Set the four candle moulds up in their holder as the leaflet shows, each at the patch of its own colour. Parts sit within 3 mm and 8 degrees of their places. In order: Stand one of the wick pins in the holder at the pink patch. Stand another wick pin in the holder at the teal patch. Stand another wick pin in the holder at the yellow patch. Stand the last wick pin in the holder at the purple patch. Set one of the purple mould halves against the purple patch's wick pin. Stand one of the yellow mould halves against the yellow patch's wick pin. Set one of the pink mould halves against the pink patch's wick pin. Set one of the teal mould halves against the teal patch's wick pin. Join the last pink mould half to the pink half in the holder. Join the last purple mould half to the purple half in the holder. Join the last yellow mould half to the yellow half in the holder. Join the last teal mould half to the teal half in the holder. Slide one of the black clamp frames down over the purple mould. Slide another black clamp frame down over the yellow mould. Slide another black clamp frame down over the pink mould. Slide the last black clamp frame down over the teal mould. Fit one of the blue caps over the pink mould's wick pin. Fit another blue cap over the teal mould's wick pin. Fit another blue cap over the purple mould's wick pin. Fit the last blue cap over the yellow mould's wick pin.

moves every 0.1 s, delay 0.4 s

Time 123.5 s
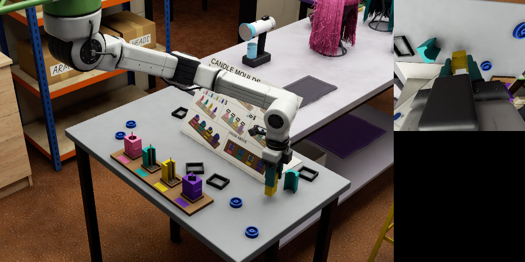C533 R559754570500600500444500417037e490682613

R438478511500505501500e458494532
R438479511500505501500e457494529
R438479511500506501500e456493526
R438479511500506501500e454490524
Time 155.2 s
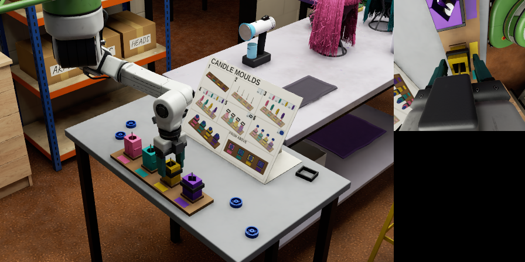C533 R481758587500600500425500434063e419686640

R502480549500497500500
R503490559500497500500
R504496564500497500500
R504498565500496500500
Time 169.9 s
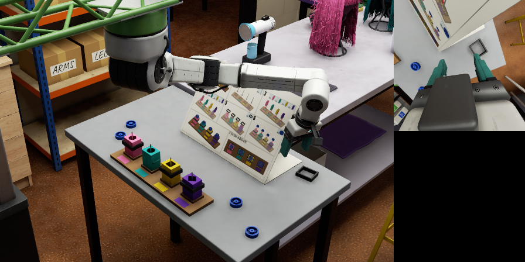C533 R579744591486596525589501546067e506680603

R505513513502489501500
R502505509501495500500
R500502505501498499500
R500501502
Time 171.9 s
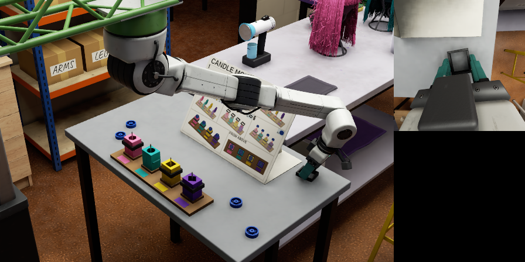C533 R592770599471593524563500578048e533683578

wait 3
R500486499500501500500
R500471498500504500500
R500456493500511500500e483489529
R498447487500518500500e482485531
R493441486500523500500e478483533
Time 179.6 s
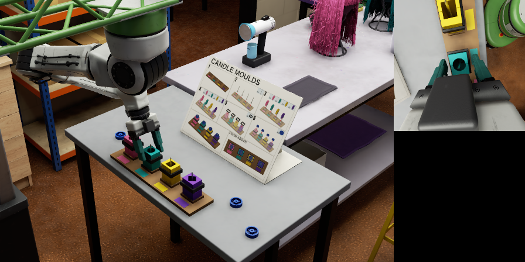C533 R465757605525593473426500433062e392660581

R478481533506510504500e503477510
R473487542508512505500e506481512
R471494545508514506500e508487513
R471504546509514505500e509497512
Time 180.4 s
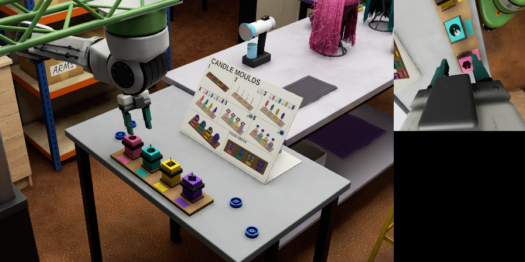C533 R453743623513597479414500448056e392647585

R477526536508511503500
R482520529507509502500
R489513519505506501500
R494507510503503501500
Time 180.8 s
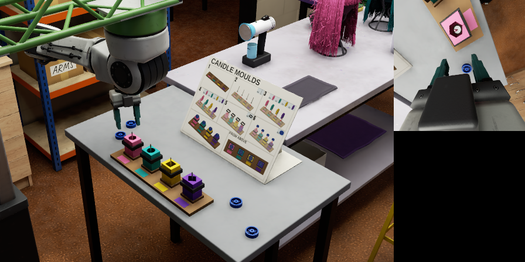C533 R441752642504599490406500466056e397651591

R498504504502501501500
R498502502
hold
hold
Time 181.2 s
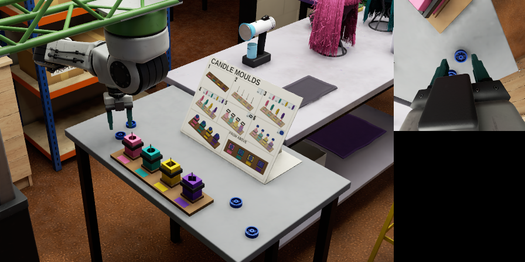C533 R433760655501600498402500478056e401659593

hold
hold
hold
R500507500
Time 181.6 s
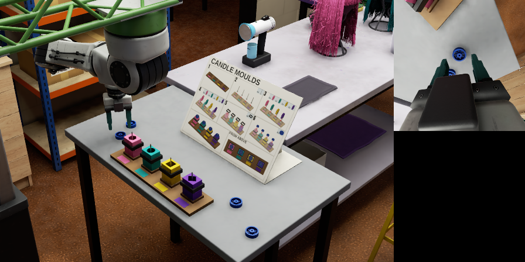C533 R433761656500600500402500479056e402659593

R500515500
R501520500
R501520500500500500460e507512502
R500515500500500500460e506508502
R500510500500500500460
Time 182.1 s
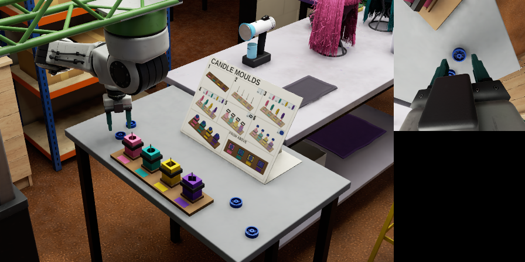C533 R432763656500600500402500479056e402660593

hold
R500501500501500500460
R500499500501500500460
R500500499500500500490
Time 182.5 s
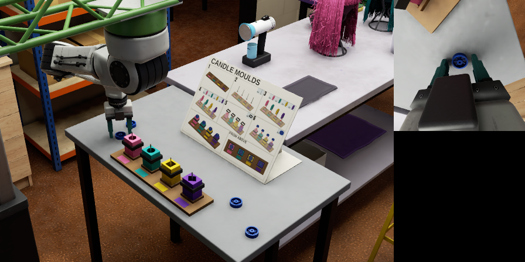C533 R433771656500600499402500479056e405665594

R500500499500500500490
R500500500500500500490
R500500500
hold
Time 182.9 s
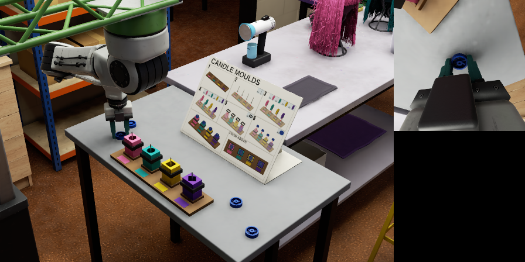C533 R433771656500600500402500479037e405666594

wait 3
R501489498
R502477496500498500500
R505467487500494500500
R511464476500489500500e482467492
R515462467500485500500e480463488
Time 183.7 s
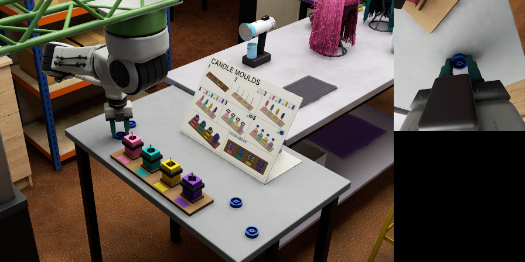C533 R433771656500600500402500479037e405666594

R517462461499482500500e483464488
R519464459499481499500e486467488
R519467460499481499500
R517478463499483500500
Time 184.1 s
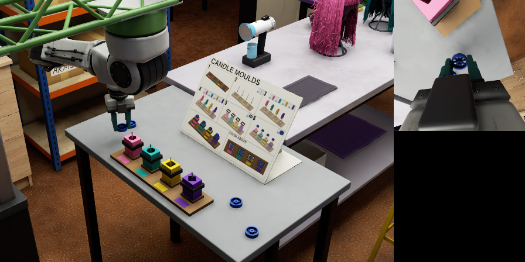C533 R436758649500600501405500468037e399656591

R514489469499485500500
R511498478499489499500
R506502487499494500500
R503503493499497500500
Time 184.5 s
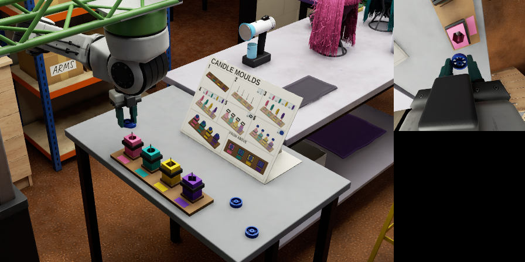C533 R443743633500600501417500444037e392642586

hold
R500500499
hold
hold
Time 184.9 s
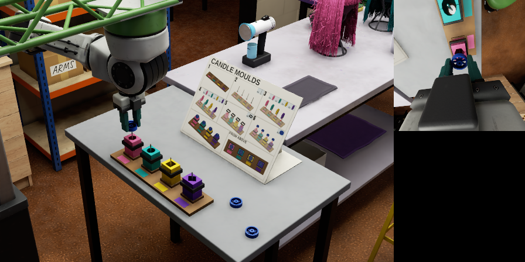C533 R447743625500600500425500434037e391640584

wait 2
R500501499
R500503499
R500505499
R500505500
R500505500
R500506500
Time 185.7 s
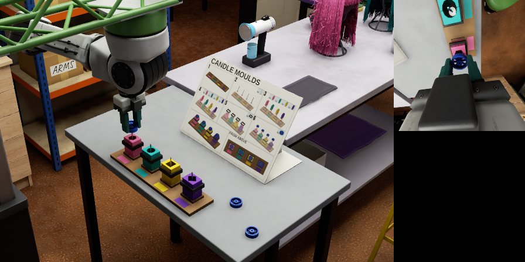C533 R447743624500600500425500433037e391640584

R500506500
R500505500
R500505500
R500505500
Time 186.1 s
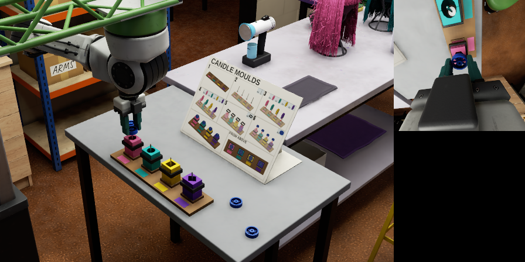C533 R447745624500600500425500433037e391642584

R500505500
R500505500
R500506500
R500506500
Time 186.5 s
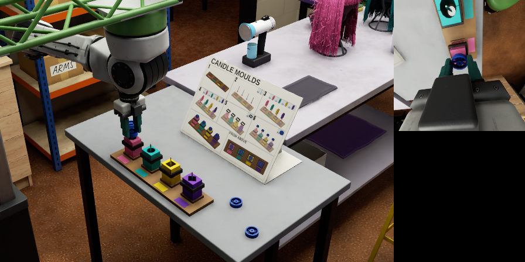C533 R447748624500600500425500433037e391644584

R500504500
hold
hold
R500501499500500500516
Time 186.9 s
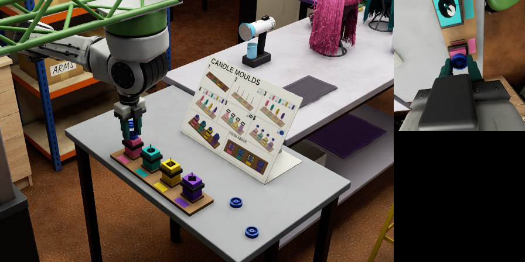C533 R447750624500600500425500433037e391646584

hold
hold
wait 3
R500494501e501493502
R500483504500501500500
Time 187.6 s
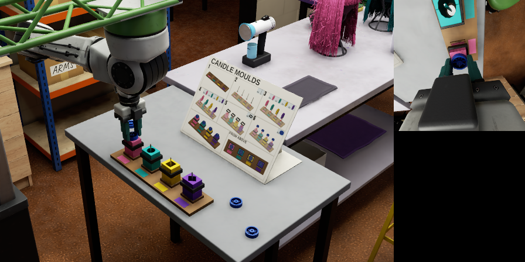C533 R447751624500600500425500433040e391646584

R499479511500503500504
R497484520500506500500
R495496532500509500500
R494507542500513500500
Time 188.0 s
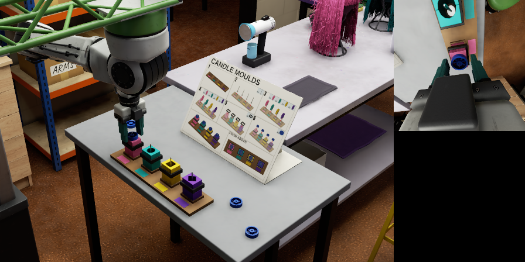C533 R447751624500600500425500433053e392646584

R493516550500515500500
R493521553500516500500e523525522
R493522554501516500500e528526525
R493522555501516500500e532527525
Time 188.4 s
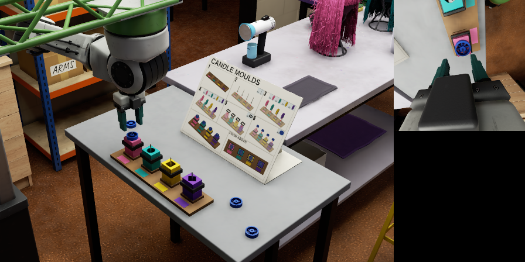C533 R446745632500600500420500440056e393642587

R493521551501515500500
R494518544501513500500
R496513532501509500500
R497509520501506500500
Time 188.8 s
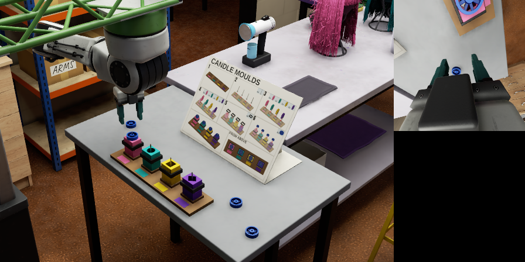C533 R443752654500600499409500459057e402652596

R498505511
R499502505501502501500
R500500502
R500500501
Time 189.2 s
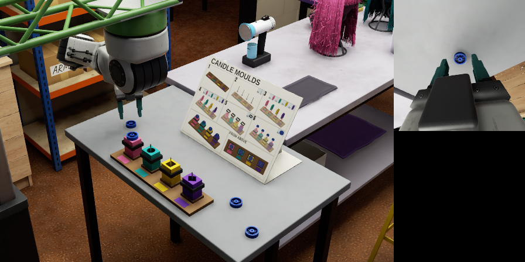C533 R441760672501600499403500476057e416663604

hold
hold
hold
hold
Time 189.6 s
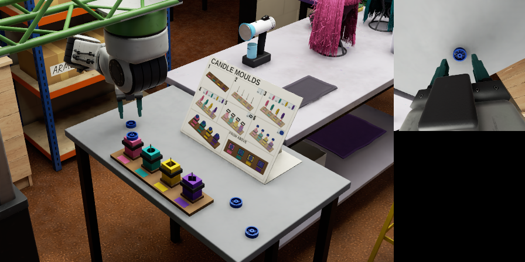C533 R440761675500600500402500480057e419665605

R499507500
R499515500
R501520500
R501520501500500500460
R500515500501500500460
R500509500501500500460
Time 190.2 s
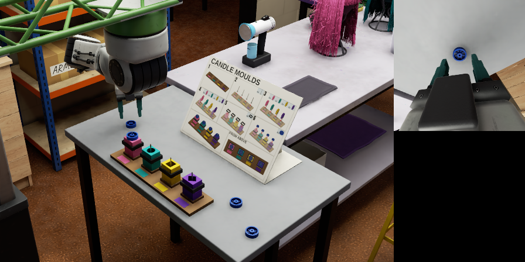C533 R440762676500600500402500480057e419666605

R500504499
R500502500500500500460
R499500500500500500460
R500499500500500500463
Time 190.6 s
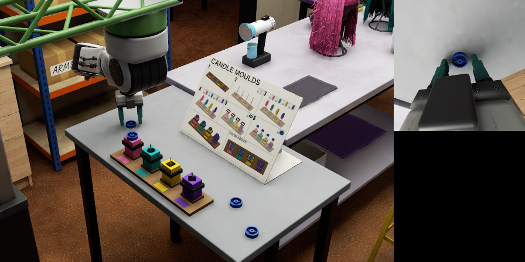C533 R440770676500600500402500480057e423672605

hold
hold
hold
hold
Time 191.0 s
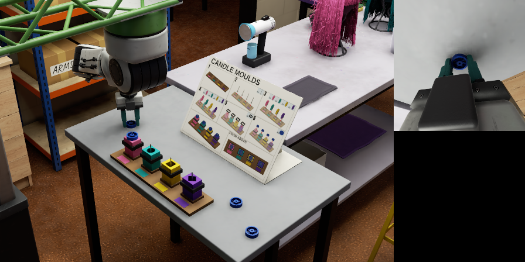C533 R440771676500600500402500480037e424673605

hold
R501487497e491488500
R502475493500499500500e481477498
R506469481500498500500e471470493
R512472466500496500500e467469488
R516472454500495500500e465467483
R518472447499494499500e468467482
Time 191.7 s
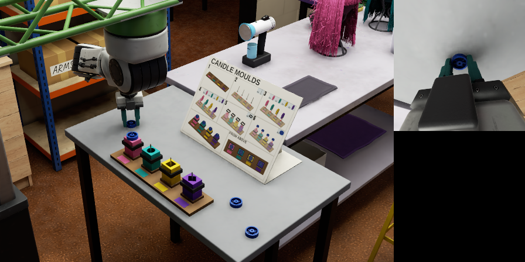C533 R441770675500600500402500480037e422671605

R519472443498493499500e473468483
R519472442498493500500e478470484
R519473442499493500500e482472485
R520475442499493500500e485473487
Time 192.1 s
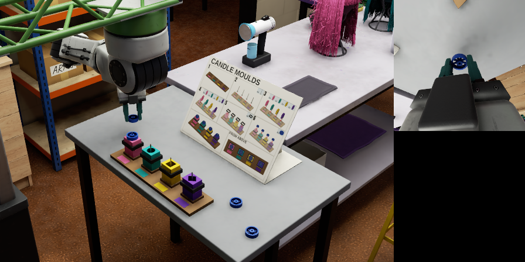C533 R445757663499600502403500475037e409657600

R520481440499493500500e489479490
R520488440499493500500e493487492
R519495445499494500500e496497496
R517502453499495500500e498504499
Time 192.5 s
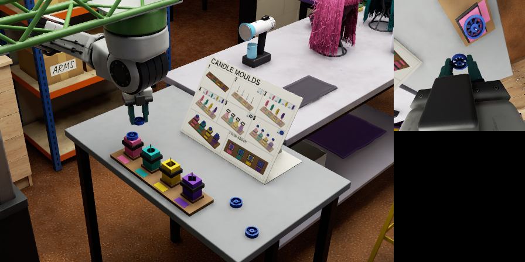C533 R453746639500600501406500466037e399644593

R512505468499496500500e499508500
R507506482e501506502
R503504492500499500500
R501502496
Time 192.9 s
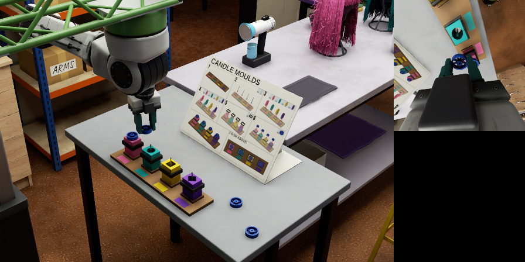C533 R461740615500600501410500457037e395638590

hold
R500500500
hold
hold
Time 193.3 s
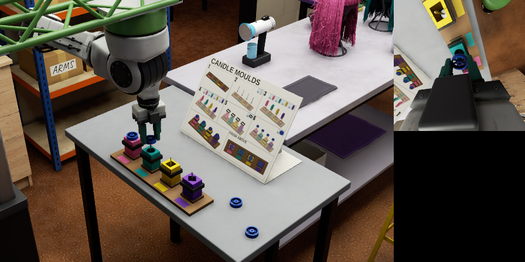C533 R464742606500600500412500453037e396640590

hold
R500501500
R500503500
R500505500
R500505500
R500505500
R500505500
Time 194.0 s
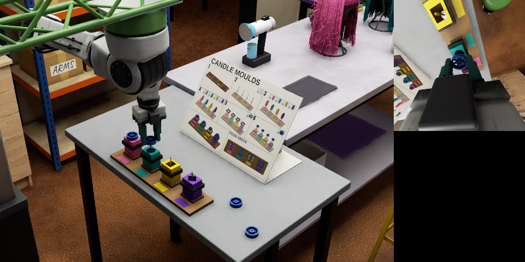C533 R464743606500600500412500453037e396641590

R500506500
R500506500
R500505500
R500505500
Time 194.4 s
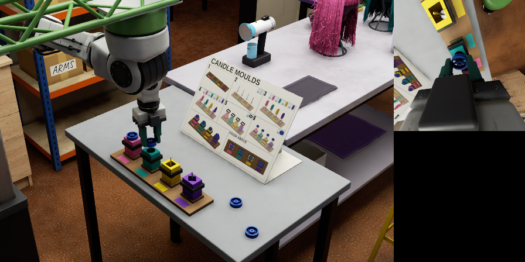C533 R464745606500600500412500453037e396643590

R500505500
R500505500
R500505500
R500506499
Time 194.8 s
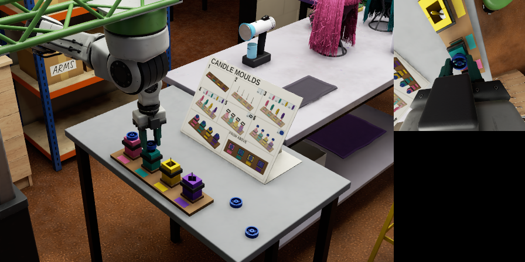C533 R464748606500600500412500453037e396644590

R500504499
R500502500
hold
hold
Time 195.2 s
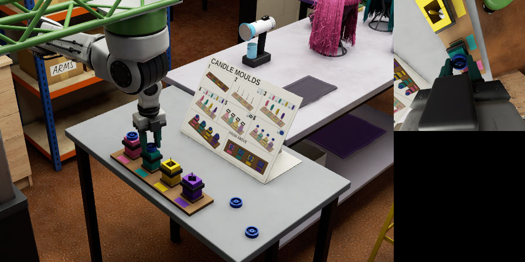C533 R464750606500600500412500453037e397646591

R500500500500500500516
hold
hold
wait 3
R500500500
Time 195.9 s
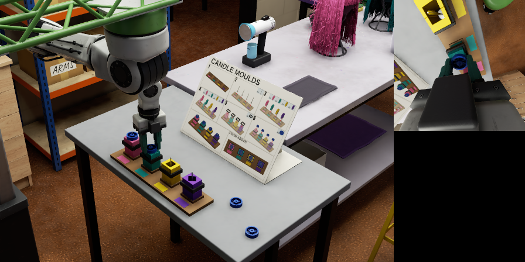C533 R464751606500600500412500453037e397647591

hold
R501494499
R503483498500501500500
R510478493500502500504
R520480487500504500500
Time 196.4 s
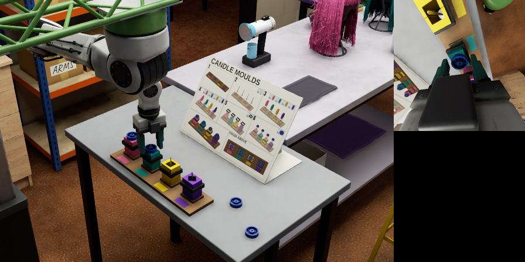C533 R464751606500600500412500453053e397647591

R532486480500507500500
R542489473500510500500
R549493468500511500500e535526528
R551498467500511500500e540537527
